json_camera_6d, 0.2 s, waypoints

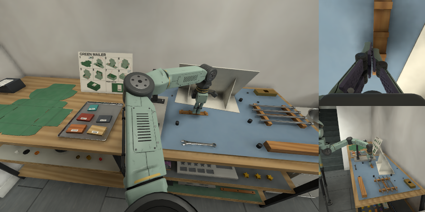R 224 28 735, 0 75 66, 9 -65 75, 0. Base. Camera 556, 0 -75 -66
{"arm": {"position": [0.224, 0.028, 0.735], "rotation": [-0.996, -0.058, 0.068, 0.090, -0.654, 0.751], "gripper": 0.000}, "base": [0.000, 0.000, 0.000]}

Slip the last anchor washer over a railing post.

{"arm": {"position": [0.228, 0.026, 0.738], "rotation": [-0.996, -0.057, 0.069, 0.089, -0.654, 0.751], "gripper": 0.000}, "base": [0.000, 0.000, 0.000]}
